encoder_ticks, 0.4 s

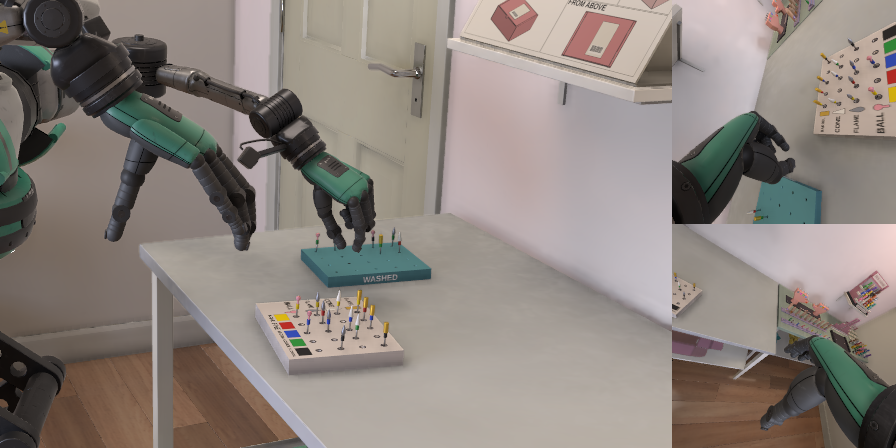R joints 69 130 -32 123 119 -65 9, 370 -419 294, 0 0 -100, 100 0 0, 96, tips 15 -12 123, 21 106 124, 4 106 125, -13 107 122, -28 104 102. L joints 107 61 -97 112 64 -50 20, 585 174 90, 21 14 -97, -78 62 -8, 4, tips 15 -33 124, 16 -61 125, 7 -44 74, -9 -41 66, -21 -39 59. Torso joints 160. Camera 438 -1421 614, 8 95 -30, 100 -7 4
2835,3524,1686,3452,3406,1312,2151,96,15,-12,123,21,106,124,4,106,125,-13,107,122,-28,104,102,3271,2738,947,3327,2778,1482,2272,4,15,-33,124,16,-61,125,7,-44,74,-9,-41,66,-21,-39,59,160

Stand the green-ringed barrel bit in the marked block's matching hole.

2836,3524,1687,3451,3408,1311,2150,96,15,-12,123,21,106,124,4,106,125,-13,107,122,-28,104,102,3270,2794,950,3165,3015,1547,1907,4,15,-33,124,15,-60,125,7,-44,74,-10,-40,65,-21,-39,59,160
